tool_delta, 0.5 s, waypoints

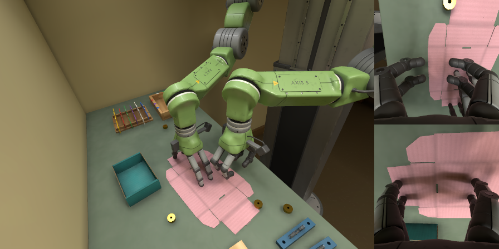R -47 477 418, -1 100 1, 58 2 -81, 126, tips 18 -74 147, 18 74 146, -18 74 146, -18 -74 147. L 82 450 372, -8 100 -5, -81 -9 -58, 40, tips 18 28 131, 18 -28 131, -18 -28 131, -18 28 131. Base. Camera 491, -7 59 80, 99 13 0

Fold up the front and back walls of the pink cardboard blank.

R499480504500500500500i500499500m500499500 L480500509t500500500i500500501m500500501r500500500 B500500500
